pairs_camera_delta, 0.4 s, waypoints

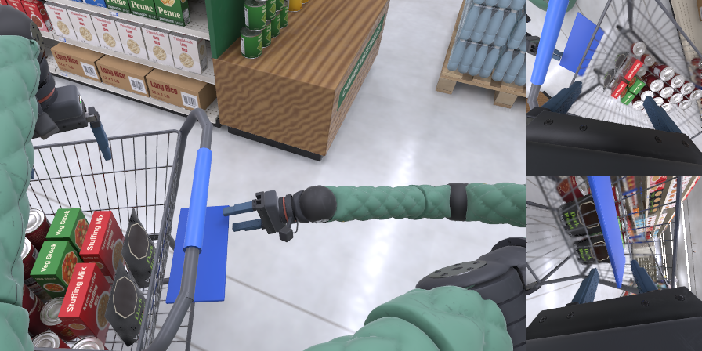R -73 107 953, -96 19 19, -27 -64 -72, 57. L -317 -24 635, 1 67 74, -94 26 -22, 110. Camera 1534, -1 -67 -74

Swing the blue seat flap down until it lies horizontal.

R: position x=+73 y=-11 z=-11 rotation rx=+0.0 ry=+0.0 rz=-0.1 grip=+53 | L: position x=+0 y=+0 z=+0 rotation rx=+0.0 ry=-0.1 rz=+0.1
